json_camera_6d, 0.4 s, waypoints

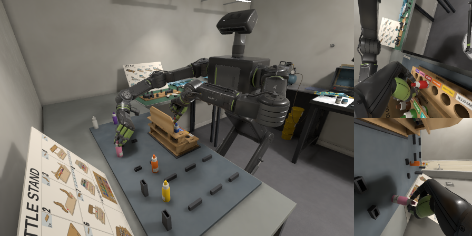R -254 107 729, -43 88 -20, 78 25 -58, 5, tips 15 32 124, 16 60 125, 7 44 68, -10 40 60, -21 40 55. L -9 6 858, -41 85 34, 11 42 -90, 6, tips 15 -31 124, 16 -60 125, 7 -45 63, -11 -42 56, -22 -42 51. Base. Camera 1283, -1 -91 -42
{"right": {"position": [-0.254, 0.107, 0.729], "rotation": [0.456, 0.405, 0.793, 0.778, 0.252, -0.576], "gripper": 0.005, "thumb": [0.015, 0.032, 0.124], "index": [0.016, 0.060, 0.125], "middle": [0.007, 0.044, 0.068], "ring": [-0.010, 0.040, 0.060], "little": [-0.021, 0.040, 0.055]}, "left": {"position": [-0.009, 0.006, 0.858], "rotation": [0.905, 0.330, 0.268, 0.115, 0.417, -0.902], "gripper": 0.006, "thumb": [0.015, -0.031, 0.124], "index": [0.016, -0.060, 0.125], "middle": [0.007, -0.045, 0.063], "ring": [-0.011, -0.042, 0.056], "little": [-0.022, -0.042, 0.051]}, "base": [0.000, 0.000, 0.000]}

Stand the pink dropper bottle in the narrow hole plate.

{"right": {"position": [-0.254, 0.108, 0.729], "rotation": [0.456, 0.404, 0.793, 0.778, 0.253, -0.576], "gripper": 0.000, "thumb": [0.016, 0.043, 0.121], "index": [0.017, 0.049, 0.122], "middle": [0.007, 0.044, 0.065], "ring": [-0.010, 0.041, 0.057], "little": [-0.021, 0.041, 0.052]}, "left": {"position": [-0.008, 0.027, 0.868], "rotation": [0.905, 0.330, 0.268, 0.115, 0.416, -0.902], "gripper": 0.000, "thumb": [0.016, -0.039, 0.122], "index": [0.017, -0.053, 0.123], "middle": [0.007, -0.045, 0.063], "ring": [-0.011, -0.043, 0.056], "little": [-0.021, -0.041, 0.052]}, "base": [0.000, 0.000, 0.000]}
